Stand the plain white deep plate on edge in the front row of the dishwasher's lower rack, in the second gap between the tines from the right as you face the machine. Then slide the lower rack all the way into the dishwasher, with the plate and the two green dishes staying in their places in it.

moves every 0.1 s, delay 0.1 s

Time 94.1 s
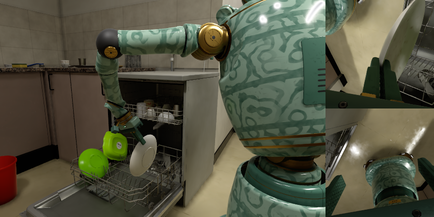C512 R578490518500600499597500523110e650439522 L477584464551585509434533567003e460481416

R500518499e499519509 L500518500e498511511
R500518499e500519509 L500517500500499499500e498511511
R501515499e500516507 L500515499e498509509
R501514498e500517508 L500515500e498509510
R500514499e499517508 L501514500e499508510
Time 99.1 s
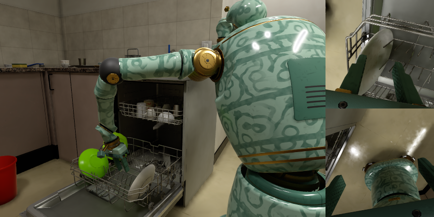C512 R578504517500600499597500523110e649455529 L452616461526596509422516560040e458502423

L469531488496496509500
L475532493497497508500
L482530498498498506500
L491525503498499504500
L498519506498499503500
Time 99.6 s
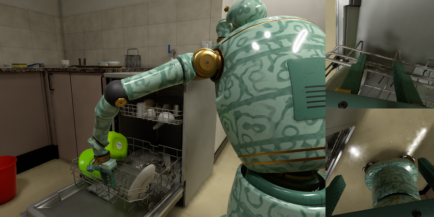C512 R578504517500600500597500523110e649455529 L438632456514599504417509555040e462520421

L502511507
L502505505
hold
hold
hold
L501499501500501501500
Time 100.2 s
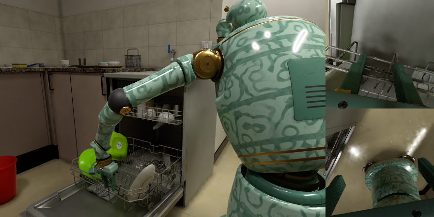C512 R578504517500600500597500523110e649455529 L438637458512599503416509554040e464527423

L502499502
L503500503
L503500503
L503500504
L504500505
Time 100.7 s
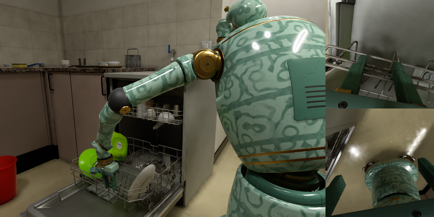C512 R578504517500600500597500523110e649455529 L439637459511599502417508555040e464527423

L504500505
L504500505
L504500504
L504499505
L503499505
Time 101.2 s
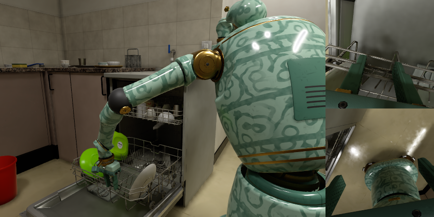C512 R578504517500600500597500523110e649455529 L440637461511599502417508555040e464527424

L504499505
L504499505
L504499505
L503499504
L503499505
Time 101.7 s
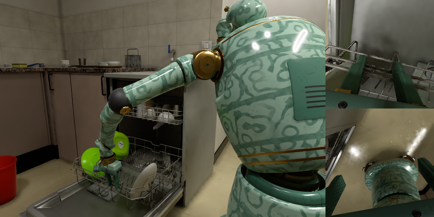C512 R578504517500600500597500523110e649455529 L441637463511599502417508555040e464528424

L504499505
L504499505502499499500
L504499505
L504499505
L504499505501500499500
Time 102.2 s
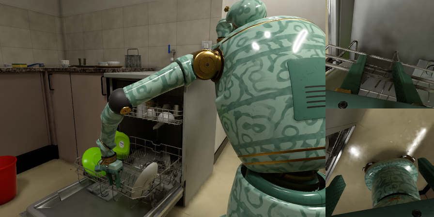C512 R578504517500600500597500523110e649455529 L442637464511599503416508554040e464528424

L504499505
L504499505
L504499505
L503499504501500499500
L504499504
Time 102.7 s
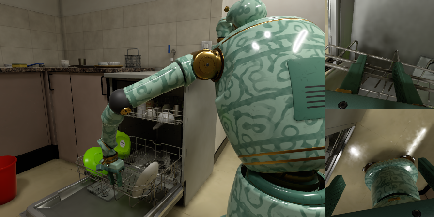C512 R578504517500600500597500523110e649455529 L443637466512599504417508555040e464528425

L504499505
L504499506501499499500
L505499506502500499500
L506499508502500499500
L507499511502500499500
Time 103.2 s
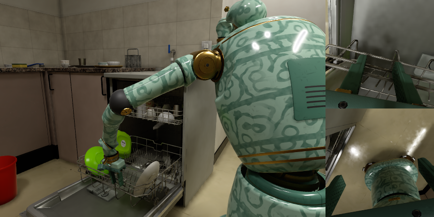C512 R578504517500600500597500523110e649455529 L445637468513599505417508555040e465529425

L509499514502500498500
L512499518503499498500
L514500521504499498500
L516500525504500497500
L518499528505500497500
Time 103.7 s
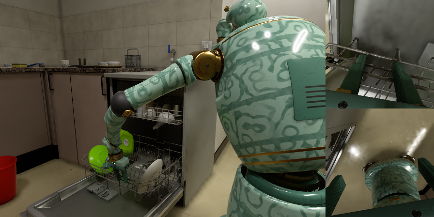C512 R578504517500600500597500523110e649455529 L449637476515598509417508555040e465531427

L521499531506500497500
L523499534506500497500
L526499538506500496500
L527499541506500495500
L529499543507500495500
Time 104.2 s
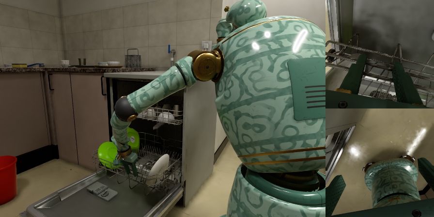C512 R578504517500600500597500523110e649455529 L460637492521596518418507556040e468537432

L530499544508500496500
L530499544507500495500
L530499544507500495500
L531499545507500495500
L530499544507500495500
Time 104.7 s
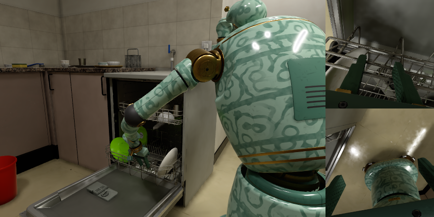C512 R578504517500600500597500523110e649455529 L475638516528591529418507557040e475546442

L529499543507500496500
L528499541507500496500
L525499537506500496500
L522499532505500497500
L518499526505500497500
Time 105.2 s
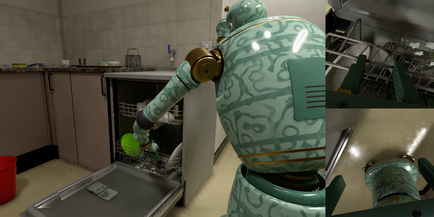C512 R578504517500600500597500523110e649455529 L489638538535585540418507557040e485553456

L515499521
L511499515502500499500
L509499511
L505499506
hold
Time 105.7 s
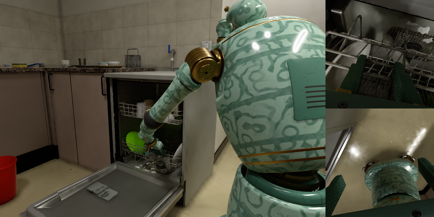C512 R578504517500600500597500523110e649455529 L496638548537582544418506558040e491554464

hold
L501499501
L502499502
L504499504
L505499506
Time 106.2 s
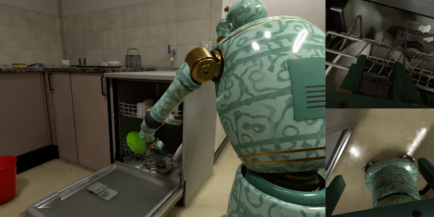C512 R578504517500600500597500523110e649455529 L496638549537582544418506558040e492554465

L505499506
L504499505
L504499504
L504499505
L505499506
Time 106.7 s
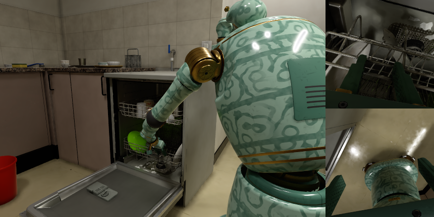C512 R578504517500600500597500523110e649455529 L498638551537582544418506558040e493554468

L500499500
L500499499
hold
L501499500500500500500
hold
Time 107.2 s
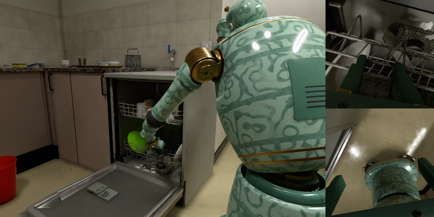C512 R578504518500600500597500522110e649455529 L498638551537582544419506558040e493554468

hold
L496498493500500499540
L491496485500500499540
L484493476500500500540
L481489471500500500530
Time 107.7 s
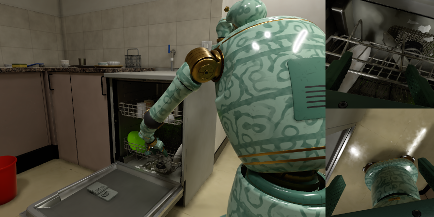C512 R578504517500600499597500523110e649455529 L495637547538582544419507558091e491554464

L479485468
L479481467
L481480471
L484482476
L489486483
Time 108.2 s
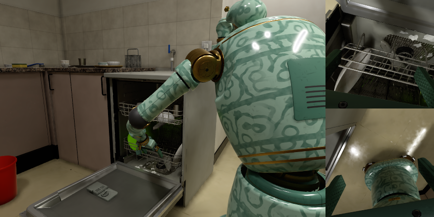C512 R578504517500600499597500523110e649455529 L485629531537582544418506558110e477548445

L493490489
hold
hold
hold
L500499499
hold
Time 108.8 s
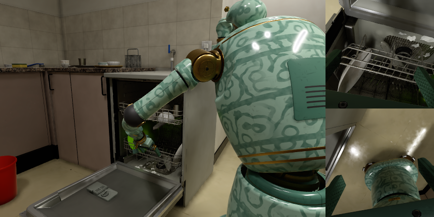C512 R578504517500600499597500523110e649455529 L482625526537582544419506558110e474545440

hold
hold
hold
hold
hold
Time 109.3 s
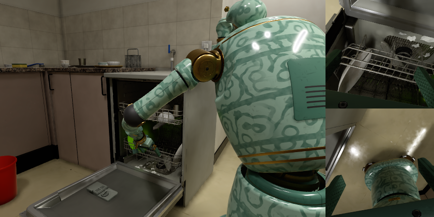C512 R578504517500600500597500523110e649455529 L482624526537582544419506558110e473545440

hold
hold
hold
hold
hold
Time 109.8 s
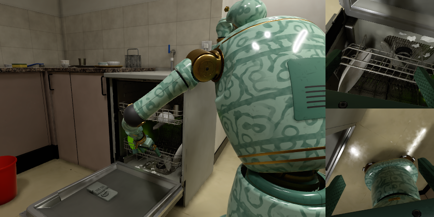C512 R578504517500600499597500523110e649455529 L482624526538582544419506558110e474545440

done
